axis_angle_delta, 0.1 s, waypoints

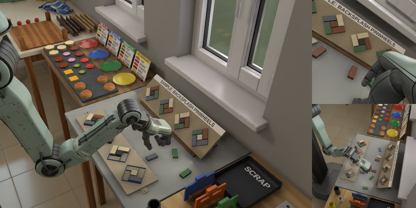R 544 -121 56, -1 5 -100, 100 -8 -1, 18, tips 20 30 148, 20 82 150, 8 52 89, -13 48 79. Base. Camera 51 -879 930, 44 67 -60, 84 -53 1

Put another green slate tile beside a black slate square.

position: 5.1 -3.4 -1.2; rotation: 0.04 -0.07 -1.00 18.3; gripper: 1.1; thumb: 0.0 0.6 -0.1; index: 0.0 -0.5 -0.1; middle: 0.0 0.0 -0.2; ring: 0.0 0.0 -0.2
